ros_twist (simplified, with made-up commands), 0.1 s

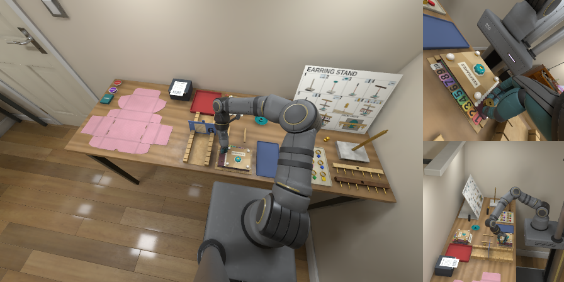R 358 168 41, 0 0 -100, -98 -19 0, 14, tips 13 25 104, 18 53 106, 3 50 105. Base. Head 9 60. Camera 6 170 708, 50 8 -86, 16 -99 0

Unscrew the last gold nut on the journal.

twist: {linear: {x: 0.000, y: -0.006, z: 0.007}, angular: {x: 0.06, y: 0.05, z: 2.24}}
gripper: {position: 0.000}
thumb: {thumb_x: 0.000, thumb_y: 0.000, thumb_z: 0.000}
index: {index_x: 0.000, index_y: 0.000, index_z: 0.000}
middle: {middle_x: 0.000, middle_y: 0.000, middle_z: 0.000}
cmd_vel: {linear: {x: 0.000, y: 0.000}, angular: {z: 0.00}}
head: {pan: 0.00, tilt: 0.00}
